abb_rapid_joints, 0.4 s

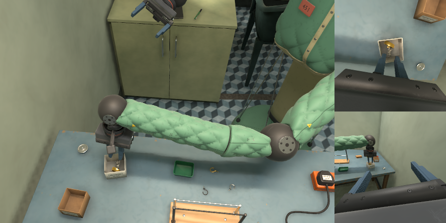R joints 23 79 -30 136 2 -28 -129, 692 -328 286, 92 40 -7, 39 -82 42, 110. L joints 66 8 -54 61 43 -99 -94, 1005 -2 80, 16 8 -98, 72 -69 6, 24. Torso joints 641. Camera 1095 476 904, -32 -52 -79, -85 52 0
T_ROB_R: MoveAbsJ [22.9,78.7,-29.8,135.9,1.7,-28.2,-128.8], vmax, fine, tool0;
T_ROB_R: g_MoveTo 110.0;
T_ROB_L: MoveAbsJ [66.2,7.6,-53.6,61.1,42.7,-99.4,-94.3], vmax, fine, tool0;
T_ROB_L: g_MoveTo 24.0;
Set_torso [641.1];

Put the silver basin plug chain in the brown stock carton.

T_ROB_L: MoveAbsJ [65.9,5.4,-52.4,54.1,43.6,-98.1,-93.0], vmax, fine, tool0;
